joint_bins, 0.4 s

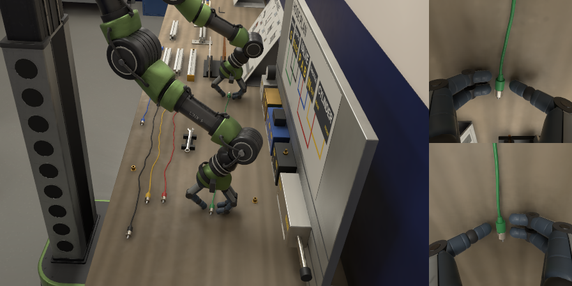R joints 22 17 49 -11 -105 -15, 419 -380 0, -1 0 -100, 100 -9 -1, 25, tips 0 -22 129, 12 20 131, -12 21 131. L joints 2 24 38 -5 -102 -7, 479 244 0, -1 0 -100, -100 10 1, 25, tips 0 21 129, 12 -21 131, -12 -21 131. Torso joints 823. Base. Camera 389 -1230 826, 3 81 -58, 100 1 5

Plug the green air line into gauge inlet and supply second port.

128 127 131 128 126 128 24 128 132 128 128 123 128 128 123 128 128 127 130 128 127 128 24 128 123 128 128 133 128 128 133 128 128 128 128 128
